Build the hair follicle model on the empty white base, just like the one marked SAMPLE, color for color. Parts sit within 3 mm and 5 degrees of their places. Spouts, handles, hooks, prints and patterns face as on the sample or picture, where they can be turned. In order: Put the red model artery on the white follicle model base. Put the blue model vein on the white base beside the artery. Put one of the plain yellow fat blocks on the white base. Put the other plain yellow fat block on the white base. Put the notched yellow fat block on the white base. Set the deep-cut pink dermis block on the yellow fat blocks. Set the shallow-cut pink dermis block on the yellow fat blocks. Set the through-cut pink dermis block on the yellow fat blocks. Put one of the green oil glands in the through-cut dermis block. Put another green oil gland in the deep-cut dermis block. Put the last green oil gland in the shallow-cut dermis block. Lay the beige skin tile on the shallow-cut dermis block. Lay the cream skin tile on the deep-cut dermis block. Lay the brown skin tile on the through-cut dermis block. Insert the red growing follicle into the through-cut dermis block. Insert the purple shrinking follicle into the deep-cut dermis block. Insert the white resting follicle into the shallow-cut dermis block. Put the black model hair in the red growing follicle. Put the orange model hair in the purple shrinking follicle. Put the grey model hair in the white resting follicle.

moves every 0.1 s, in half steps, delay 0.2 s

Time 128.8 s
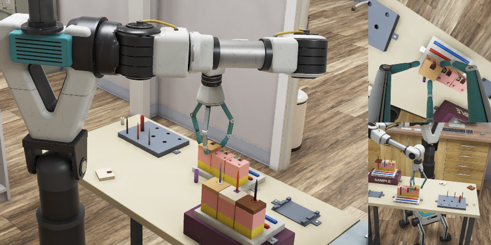C526 R528705638502600501570499429066t500462699i534520699m466520699e574608567

R490470498500498500500
R474458496500496500500e500486502
R448458493498490500500
R418468490498482500500
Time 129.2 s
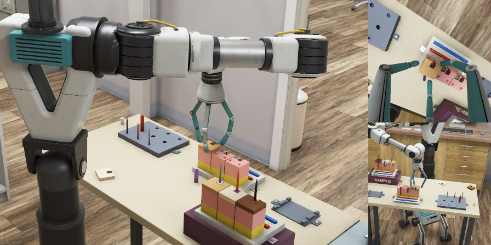C526 R527702638501600501571500430066t500461700i534520699m466520699e574607567

R388482489498474500500
R362492487500468500500
R346496484500466500500e468504606
R337496483500464502500e458504619
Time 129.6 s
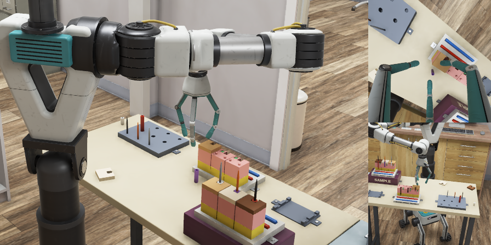C526 R514698637502600500578499437066t500461700i534520699m466520699e573606573

R335500480500464502500t500498500i501500500m498501500e442508630
R335506480500462502500e429516634
R335520480500462502500e412526637
R337538481500462502500e398536635
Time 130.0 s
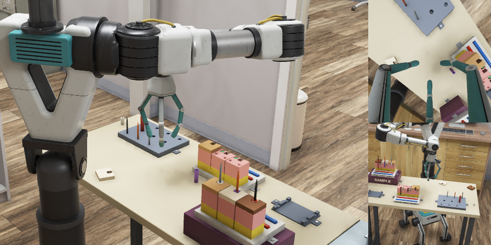C526 R485698634501600500590499457068t500459700i535520699m465521699e563607599

R345560482500466502500
R361582483500470502500
R389590485500476502500
R419590488500482502500
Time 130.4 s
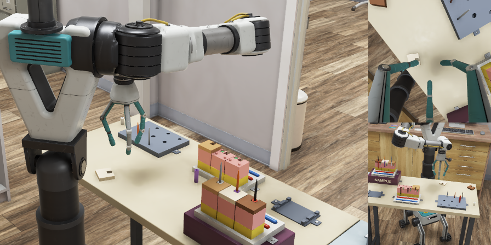C526 R459707631501600500597499476069t500459700i535520699m464521699e544615622

R450572494502488502500
R476552496
R490530498
R498514498
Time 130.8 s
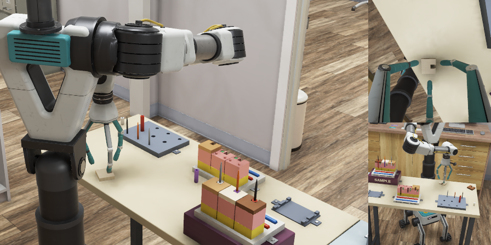C526 R448720630500600500599500484069t500459700i535520699m464521699e533624628

R498504498500500500500
R498500498
hold
hold
R498504498
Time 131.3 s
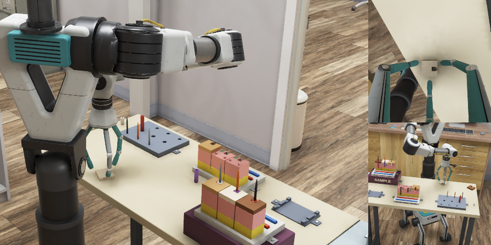C526 R448722630500600500599500484069t500459700i535520699m464521699e533626628

R498512498
R498518498
R498518500
R498514500
R498510498t500503500i498499500m502498500
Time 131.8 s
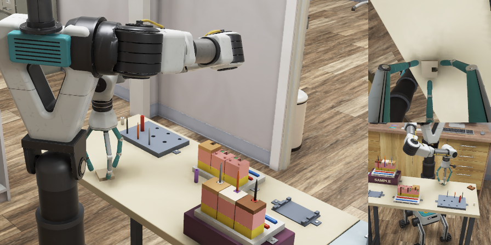C526 R448724630500600500599500484069t500459700i535520699m464521699e533627628

R498506498t500505500i496498500m504497500
Rt500505500
Rt500505500i496497500m504498500
Rt500505500i496497500m504498500
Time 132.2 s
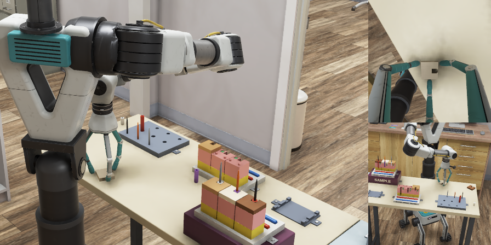C526 R448726630500600500599500484062t500463700i532519699m467519699e533628627

Rt500505500i496497500m504498500
Rt500501500i499500500m501500500
Rt500505499i493496499m506496499
Rt500510498i487492497m512492497
Rt500513496i483490495m517490495
Rm515491496
Rt500512497
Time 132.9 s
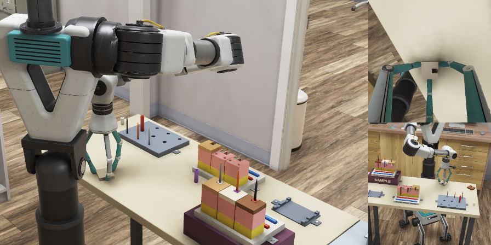C526 R449726630500600500599500484052t500468699i528517699m472516699e533628627

R498492498i485489496m514492497
R502480498
R509464497500498500500
R529448499500496500500e537456484
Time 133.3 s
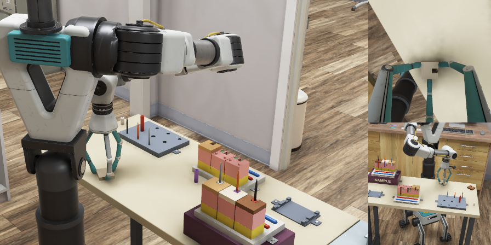C526 R449725630500600500599500484051t500469698i527517699m472516699e533627627

R555432497500492500500
R590418497500488500500
R621408494500484500500
R643408494500480500500t500511498i486488495m515493496
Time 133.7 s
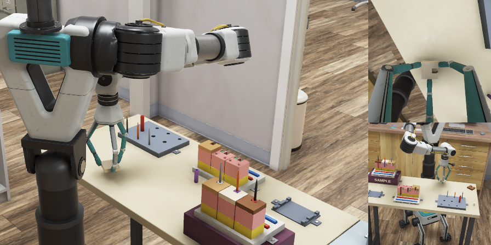C526 R454717630500600500599500487051t500469699i528517699m472516699e538622626

R655416494500480500500
R659430492498478498500
R659446492498478498500m513492497e594458325
R659462492498478498500e576470324
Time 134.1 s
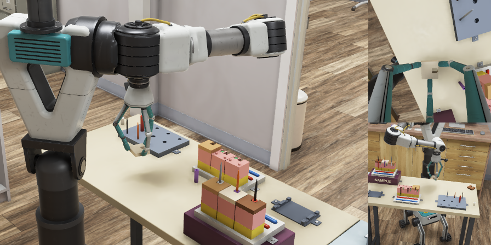C526 R481702629499600501600501499051t500468699i529516699m473517699e562608600

R659478494500478498500e557482329
R659490494500478498500
R659496494500478498500
R651496493500480498500
